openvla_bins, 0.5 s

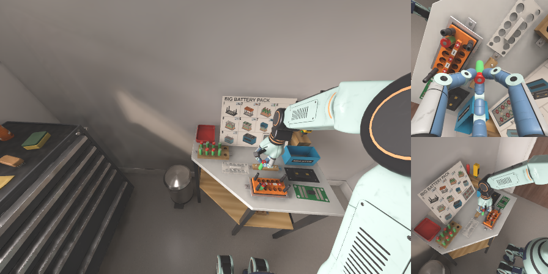R 272 115 645, -1 69 73, 1 -73 69, 13, tips 0 -14 146, 12 7 146, -13 8 146. Base. Camera 682, 0 -69 -72

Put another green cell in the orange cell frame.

180 174 93 129 114 114 1 128 128 128 128 128 128 128 128 128 128 128 128
